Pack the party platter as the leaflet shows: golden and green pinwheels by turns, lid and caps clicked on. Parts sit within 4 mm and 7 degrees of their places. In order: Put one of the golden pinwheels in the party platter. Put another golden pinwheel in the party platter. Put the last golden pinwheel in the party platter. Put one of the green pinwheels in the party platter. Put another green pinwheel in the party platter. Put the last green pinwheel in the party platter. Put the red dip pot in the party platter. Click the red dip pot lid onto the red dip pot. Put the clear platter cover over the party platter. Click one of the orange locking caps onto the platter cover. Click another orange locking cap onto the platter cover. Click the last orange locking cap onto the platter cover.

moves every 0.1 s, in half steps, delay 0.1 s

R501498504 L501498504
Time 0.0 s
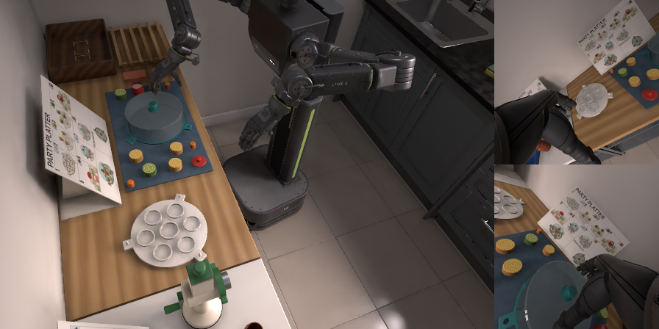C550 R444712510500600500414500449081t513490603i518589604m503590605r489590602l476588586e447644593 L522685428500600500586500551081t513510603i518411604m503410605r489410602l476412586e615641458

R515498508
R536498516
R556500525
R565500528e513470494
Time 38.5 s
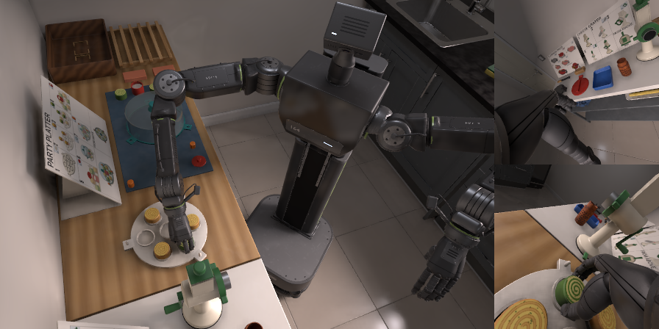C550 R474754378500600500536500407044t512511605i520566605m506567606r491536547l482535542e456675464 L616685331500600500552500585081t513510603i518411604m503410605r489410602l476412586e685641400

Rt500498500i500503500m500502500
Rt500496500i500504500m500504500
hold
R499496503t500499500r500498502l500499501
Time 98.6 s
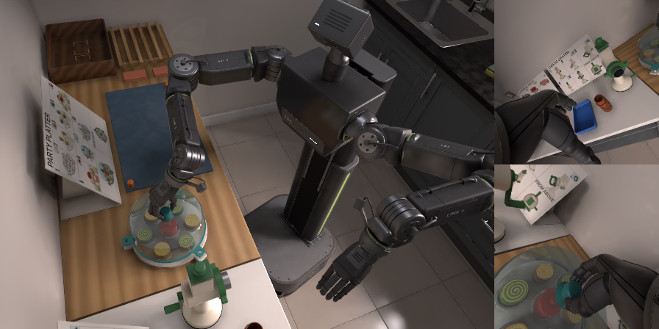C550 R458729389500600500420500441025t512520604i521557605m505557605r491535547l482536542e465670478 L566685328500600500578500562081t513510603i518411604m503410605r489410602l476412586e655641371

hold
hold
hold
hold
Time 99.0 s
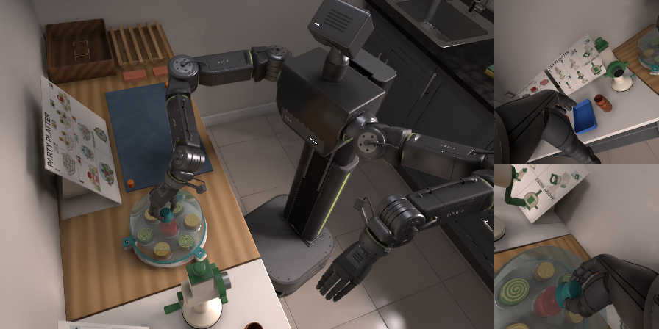C550 R458731389500600500420500441025t512520604i521557605m505557605r491535547l482536542e465671478 L566685328500600500578500562081t513510603i518411604m503410605r489410602l476412586e655641371

hold
R501492502
R501488502
R501484502
R501484504
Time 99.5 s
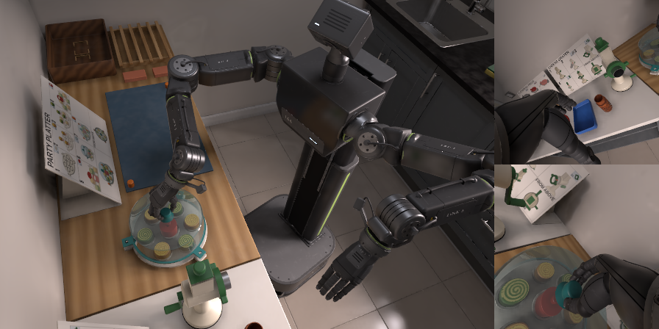C550 R458730389500600500420500441025t512520604i521557605m505557605r491535547l482536542e465671478 L566685328500600500578500562081t513510603i518411604m503410605r489410602l476412586e655641371

hold
R501492504
hold
hold
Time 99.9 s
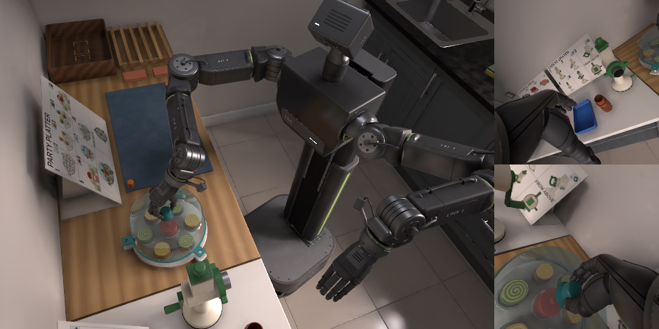C550 R458728389500600500420500441025t512520604i521557605m505557605r491535547l482536542e465670478 L566685328500600500578500562081t513510603i518411604m503410605r489410602l476412586e655641371

R505496503499502504500
R509496501500502506500
R511496501500504508500
R511498501
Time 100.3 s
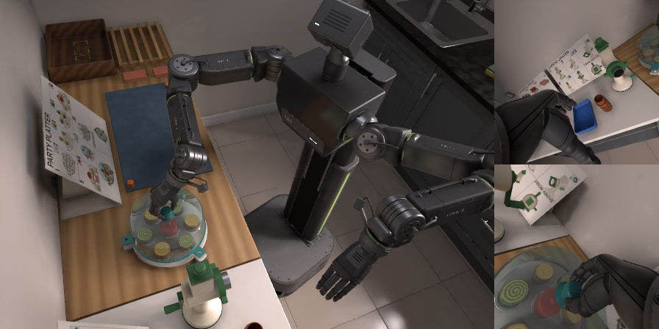C550 R459728389498600500419498441025t512520604i521557605m505557605r491535547l482536542e465670478 L566685328500600500578500562081t513510603i518411604m503410605r489410602l476412586e655641371

R507502502501502504500
R505504503
R501506504501500502500
R501506502
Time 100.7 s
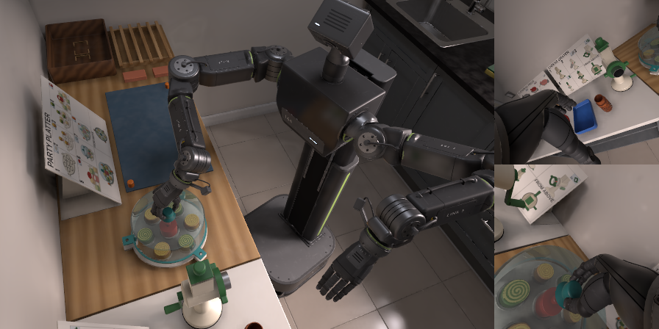C550 R460729389496600501418497442025t512520604i521557605m505557605r491535547l482536542e466670476 L566685328500600500578500562081t513510603i518411604m503410605r489410602l476412586e655641371

R501504502
R501502504
R501502504
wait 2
R501498504
R501492504
R501488502
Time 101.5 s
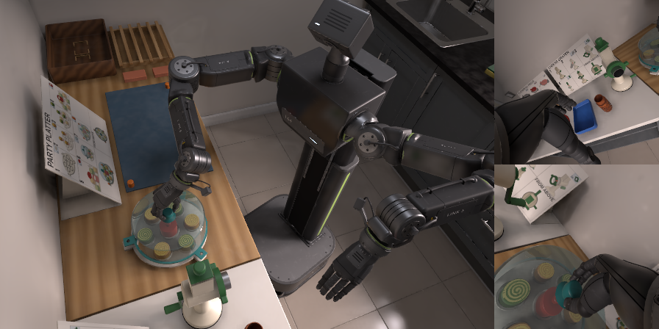C550 R460730389495600501418497442024t512520604i521557605m505558605r491535547l482536542e466671476 L566685328500600500578500562081t513510603i518411604m503410605r489410602l476412586e655641371

R501484502e501486497
hold
hold
hold
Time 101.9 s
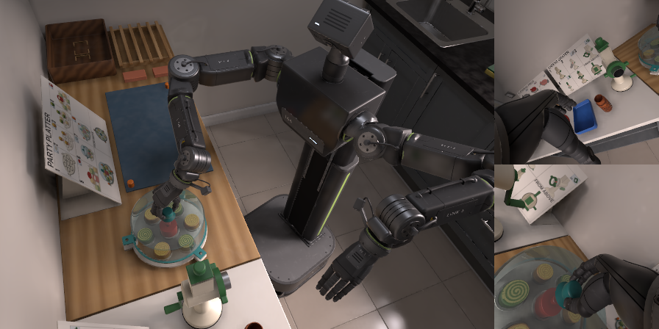C550 R460728389495600501418497442025t512520604i521557605m505558605r491535547l482536542e466669476 L566685328500600500578500562081t513510603i518411604m503410605r489410602l476412586e655641371

hold
R499496504
R497498505
R495498506
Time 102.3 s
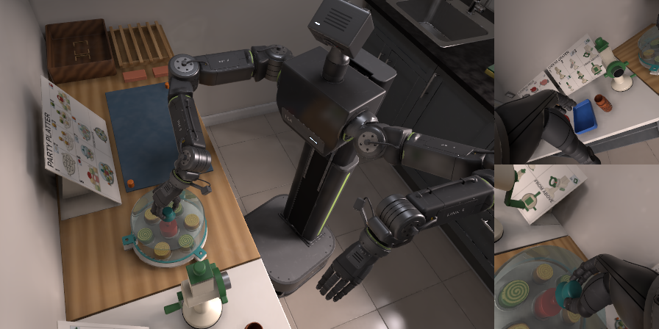C550 R460728389495600501418497442025t512520604i521557605m505558605r491535547l482536542e466669476 L566685328500600500578500562081t513510603i518411604m503410605r489410602l476412586e655641371

R495498504
R497502503
R499504503t503519495i497488497r500501500
R499506504
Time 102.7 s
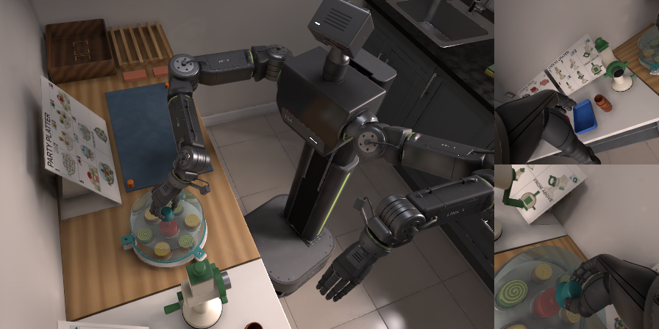C550 R459729389495600501419497442025t512520604i521557605m505558605r491535547l482536542e466669476 L566685328500600500578500562081t513510603i518411604m503410605r489410602l476412586e655641371

R499506504
R501506504
R501504504
hold
